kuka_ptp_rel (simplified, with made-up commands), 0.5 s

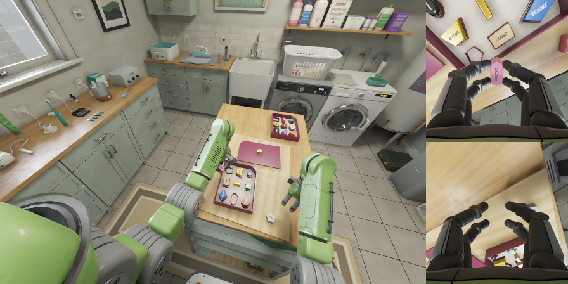R joints 4 -15 68 59 119 148 -33, 473 -227 87, 1 -1 -100, -85 53 -1, 29, tips 19 -22 146, 18 22 147, -18 22 146, -18 -23 146. L joints -10 19 39 51 125 142 99, 572 110 88, 0 0 -100, -81 59 0, 18, tips 18 16 146, 18 -17 146, -18 -18 146, -18 18 146. Torso joints 774. Base. Head 15 45. Camera 86 23 747, 69 18 -70, 26 -97 0

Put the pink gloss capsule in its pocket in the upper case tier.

R: PTP_REL {A1 -0.05, A2 0.30, A3 -0.20, A4 -0.19, A5 0.04, A6 -0.07, A7 0.10}
R: GRIP(28.6)
L: PTP_REL {A1 -10.72, A2 -19.94, A3 18.24, A4 4.17, A5 -3.68, A6 4.80, A7 -34.39}
L: GRIP(2.5)
